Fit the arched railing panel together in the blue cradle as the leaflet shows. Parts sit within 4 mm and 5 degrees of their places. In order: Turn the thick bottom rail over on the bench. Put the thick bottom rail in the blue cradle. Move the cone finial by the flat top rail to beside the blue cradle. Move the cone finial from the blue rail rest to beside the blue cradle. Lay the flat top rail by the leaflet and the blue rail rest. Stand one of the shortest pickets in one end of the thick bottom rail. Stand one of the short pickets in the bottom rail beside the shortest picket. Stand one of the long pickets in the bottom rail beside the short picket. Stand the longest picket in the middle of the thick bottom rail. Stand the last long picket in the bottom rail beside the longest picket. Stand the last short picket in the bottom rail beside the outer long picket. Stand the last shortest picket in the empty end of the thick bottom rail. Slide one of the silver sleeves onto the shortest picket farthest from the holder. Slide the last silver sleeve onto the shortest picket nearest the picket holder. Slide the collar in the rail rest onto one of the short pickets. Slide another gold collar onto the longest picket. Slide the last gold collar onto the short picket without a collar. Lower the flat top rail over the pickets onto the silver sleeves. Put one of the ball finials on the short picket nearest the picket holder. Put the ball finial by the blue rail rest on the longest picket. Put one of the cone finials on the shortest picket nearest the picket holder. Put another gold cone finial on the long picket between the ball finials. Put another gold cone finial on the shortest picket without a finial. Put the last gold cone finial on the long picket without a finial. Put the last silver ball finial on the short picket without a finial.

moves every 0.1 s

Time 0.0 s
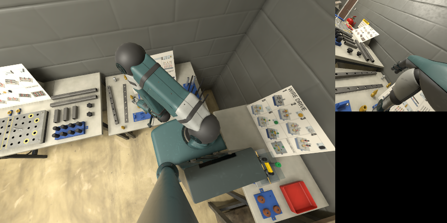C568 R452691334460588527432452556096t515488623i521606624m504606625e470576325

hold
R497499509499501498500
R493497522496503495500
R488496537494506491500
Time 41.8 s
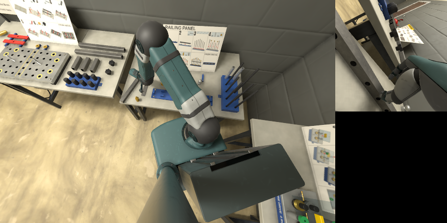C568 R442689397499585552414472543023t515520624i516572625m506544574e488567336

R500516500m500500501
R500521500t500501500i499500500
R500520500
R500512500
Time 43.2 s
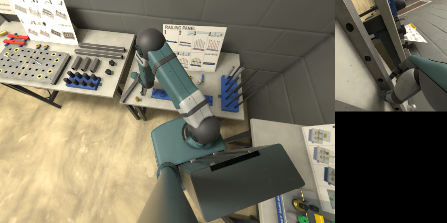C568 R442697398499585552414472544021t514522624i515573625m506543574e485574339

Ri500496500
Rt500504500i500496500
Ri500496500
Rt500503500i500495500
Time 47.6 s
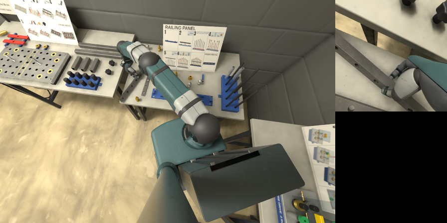C568 R439696400556576467432565534009t516531624i516564625m506545563e481603345

Rt500501500i498508499
Rt500501500i498507499
Ri499508499
Rt500502499i499511500
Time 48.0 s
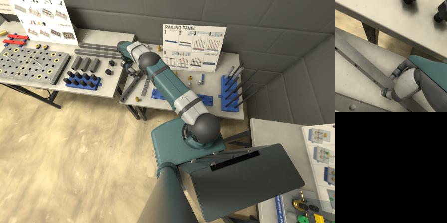C568 R440697399557575467433566534014t516527625i515568623m506545563e481603346

Ri500512502
Ri501508502
Ri502503502
Ri502500502
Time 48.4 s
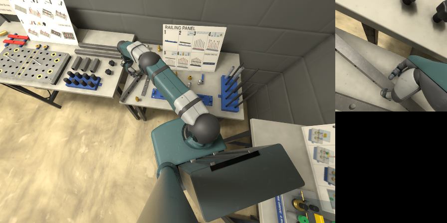C568 R440696400557576467433565534017t516526624i516570624m506545563e481603346

Ri501498501
Ri499498501
Ri497501501
Ri497504501
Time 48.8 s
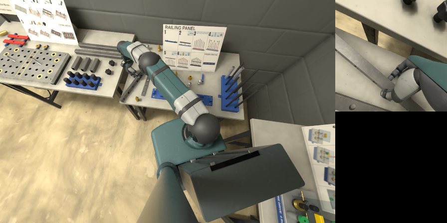C568 R440696399557575467433566534015t515525624i516567625m506545563e481603346

R497501502i498508501
R495500503501500501500i498511500
R494500503
R495500503502499502500i499509499
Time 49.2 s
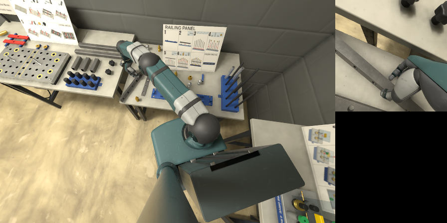C568 R438696400556576467432565534017t515525624i514571625m506545563e481604346

R496501502503499502500i499509499
R496500501504498503500i500508500
R496500501504498503500i501504501
R496501501504498503500i502497502
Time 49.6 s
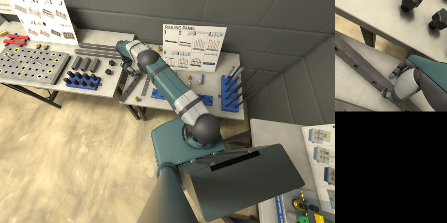C568 R437695401554580472429561536017t516528624i515575625m506545563e481600345

R497501502505499504500i503493502
R497500501505499504500i502493501
R498499501504498503500i501492500
R498499501504498503500i499493499
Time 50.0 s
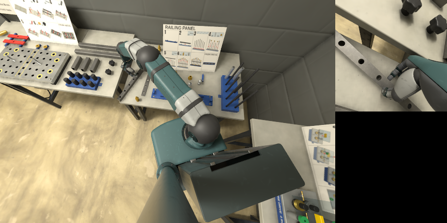C568 R436695401551583478426555538011t516530624i517568626m506545563e481595344

R498499501504499503500i498496498
R498499500504499503500i498504498
R497499500504498503500i498507499
R497499501505498503500i501507500
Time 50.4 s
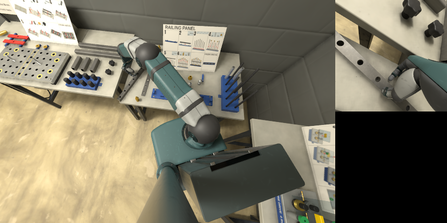C568 R434695402547587485422549539012t516530623i515570624m506545563e481590343

R498499501504499503500i504503501
R499499501503499503500i505501501
Ri504500501
R499499500501500501500
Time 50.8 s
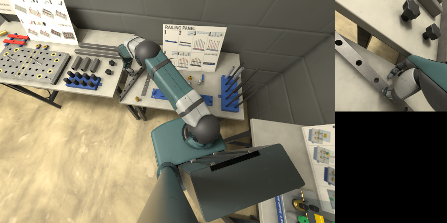C568 R434695402545589488420546540013t516530623i520571625m506545563e481587342

R500500500
Ri501500500
hold
hold
R501496499503499502500
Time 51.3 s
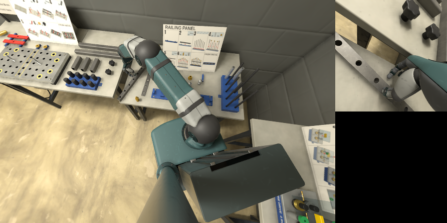C568 R434695402545589489420545540013t516530623i521571625m506545563e481587342

R502493498506499505500
R503490497509498507500
R504490496510498507500
R504489495512498508500
